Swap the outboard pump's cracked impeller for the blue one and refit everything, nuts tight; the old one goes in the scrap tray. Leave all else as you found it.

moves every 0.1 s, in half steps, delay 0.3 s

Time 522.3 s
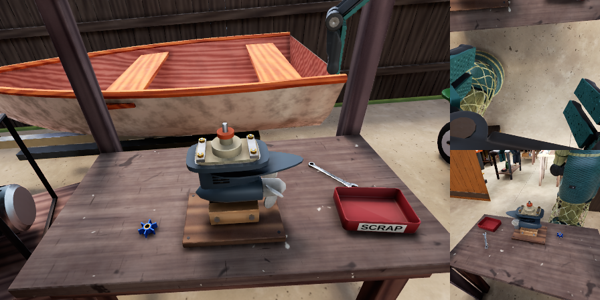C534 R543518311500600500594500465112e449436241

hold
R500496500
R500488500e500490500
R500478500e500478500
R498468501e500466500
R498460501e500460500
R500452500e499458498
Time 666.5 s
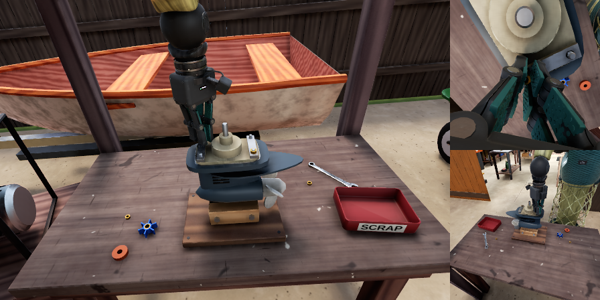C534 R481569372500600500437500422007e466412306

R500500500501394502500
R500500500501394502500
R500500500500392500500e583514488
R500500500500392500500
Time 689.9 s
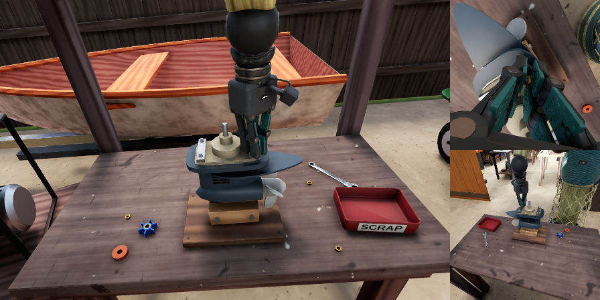C534 R510570357500600500424500435007e496409297

R500500500500426500500
R500500500500402500500e566508479
R500500500500392500500
R500500500501390502500e583518472
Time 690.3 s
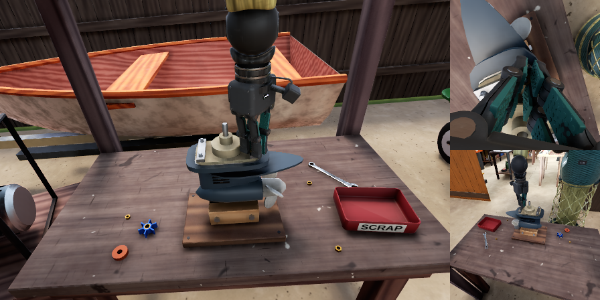C534 R510570357500600500441500419007e498409296

R500500500501390502500
R500500500501390502500e588528469
R500500500501392502500
R500500500501390502500e585538469
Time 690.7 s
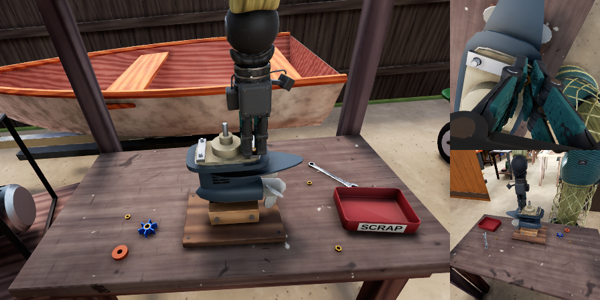C534 R510570357500600500518500402007e513411292

R500500500500390500500e584544469
R500500500500390500500
R500500500501390502500
R500500500499390503500e571550475
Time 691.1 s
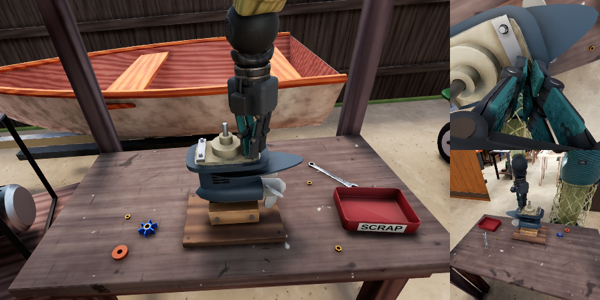C534 R510570357500600500585500447007e530417286

R500500500500390500500e564552476
R500500500500390500500
R500500500500390500500e551546481
R500500500500392500500
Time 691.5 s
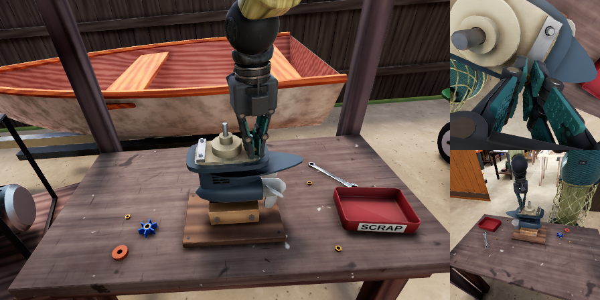C534 R510570357500600500596500528007e546427281

R500500500501392502500e540542485
R500500500500394500500
R500500500500394500500e530538488
R500500500500394500500
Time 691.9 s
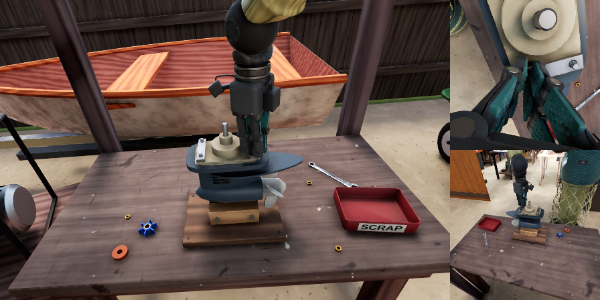C534 R510570357500600501545500590007e557436277

R500500500500396500500e525534491
R500500500500396500500
R500500500500396500500e518528492
R500500500500394500500
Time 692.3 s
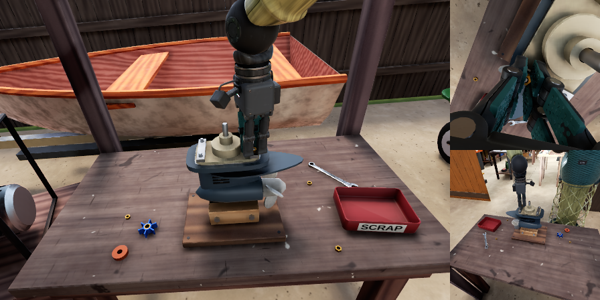C534 R510570357500600501466499594007e563444274

R500500500500414500500e513522495
R500500500500456500500
hold
hold
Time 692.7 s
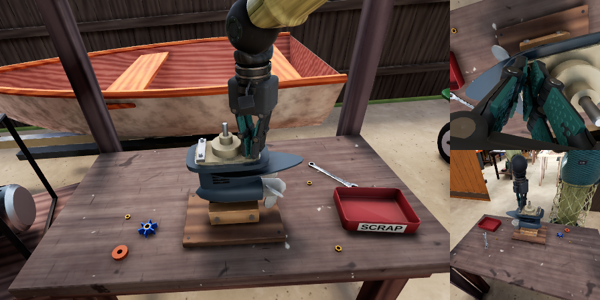C534 R510570357499600500410499544007e568451272

R500500500500502500511
hold
hold
hold
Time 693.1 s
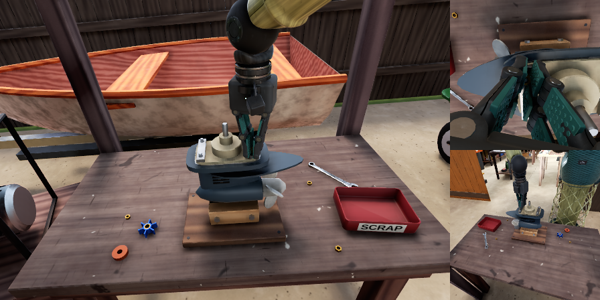C534 R510569357499600500406499533008e569452271

R496500500499506498500
R497496499499540498500
R500490500500580500500e488478500
R499488498500600500500e487474498
